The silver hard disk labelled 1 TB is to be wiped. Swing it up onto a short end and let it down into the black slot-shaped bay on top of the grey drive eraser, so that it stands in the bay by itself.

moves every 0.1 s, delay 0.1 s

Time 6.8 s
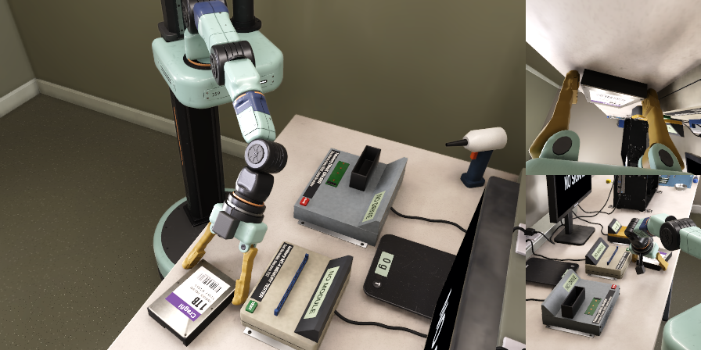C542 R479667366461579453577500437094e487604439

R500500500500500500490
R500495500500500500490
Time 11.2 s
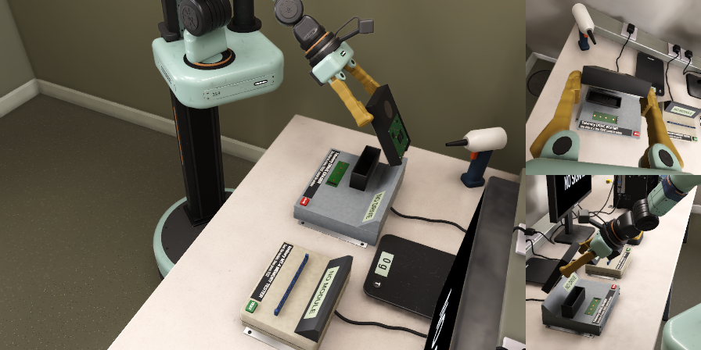C542 R552623429567564463457493410092e485551478

R492499494507499504500
R494496496508499505500
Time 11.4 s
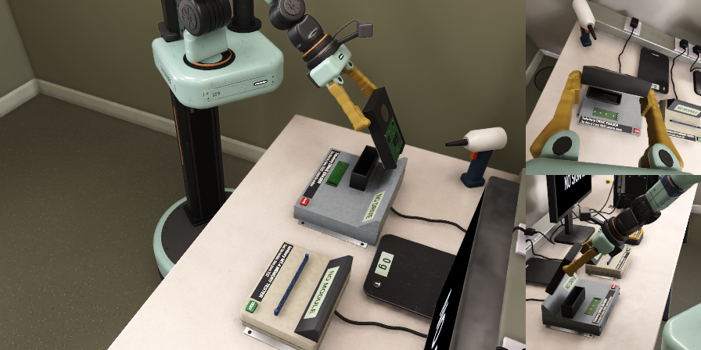C542 R550623427566568468459497409092e485551476

R495494496508499506500
R496494497509499507500
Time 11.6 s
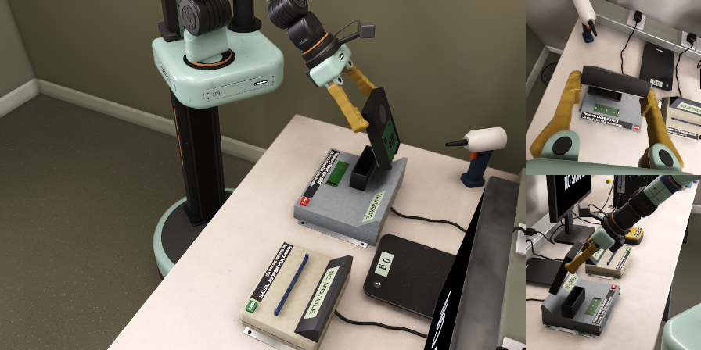C542 R549623427563573473460501408092e485551475

R497492497509500509500
R497491498509501510500
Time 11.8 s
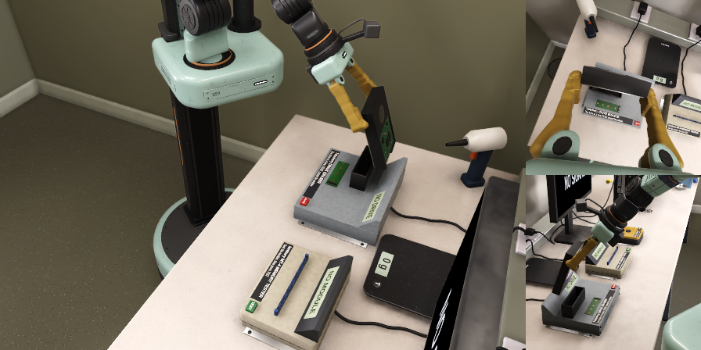C542 R548622426559578480461506408092e485552474

R498491499508502511500
R499493500508502511500
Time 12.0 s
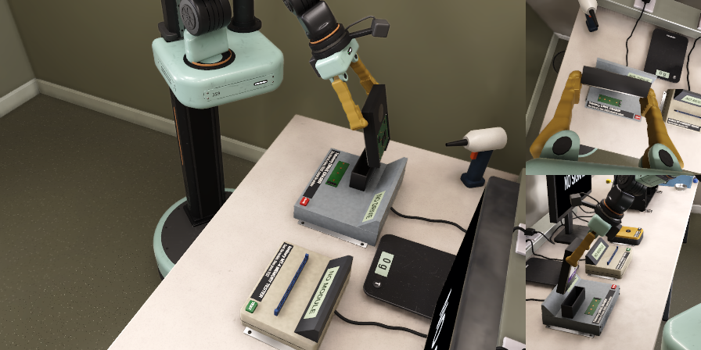C542 R548620426552584485459508409092e486553473

R501496501507502511500
R501501501506502510500
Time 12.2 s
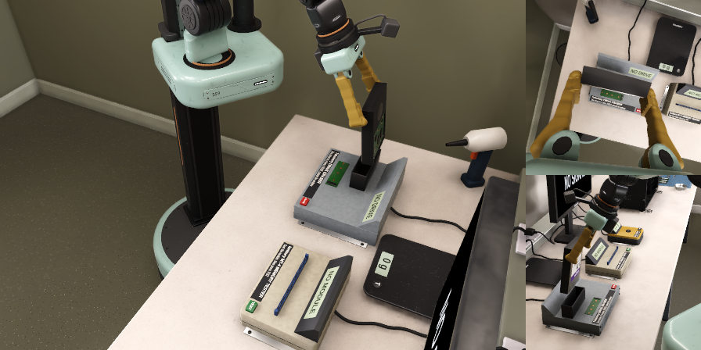C542 R548619426543589489457510410092e489555471

R501506501505501507500
R501506501504501504500
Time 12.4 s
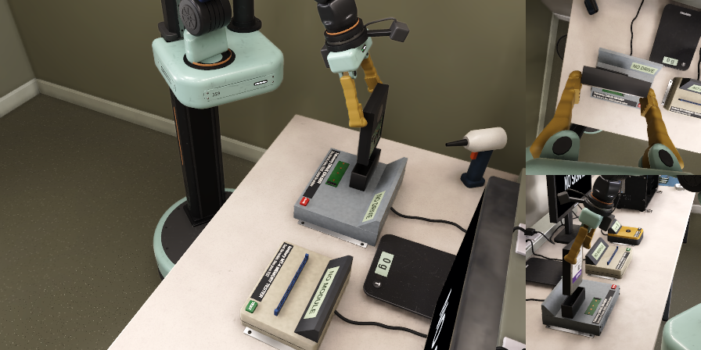C542 R548620426536593493455510411092e492557468

R500502500
hold
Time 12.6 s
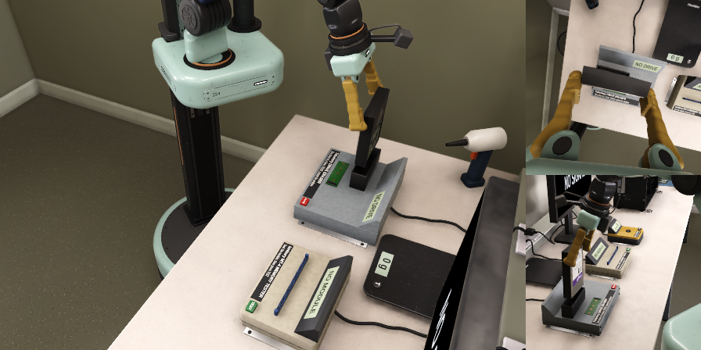C542 R548621426534594495454512412092e494559467

hold
hold
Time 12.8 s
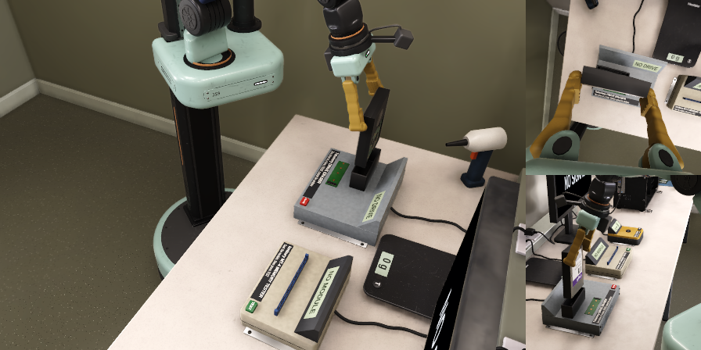C542 R548621426534594495454512412092e494559466

R500501500500500499500
R500503501499500497500
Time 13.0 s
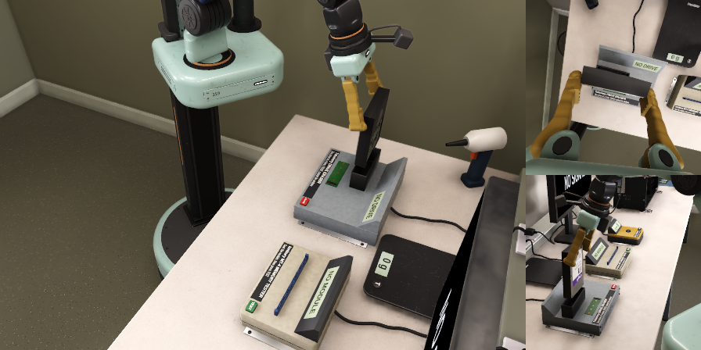C542 R548621426534594495454512412092e494559466

R499504501498500497500
R499503501498500498500
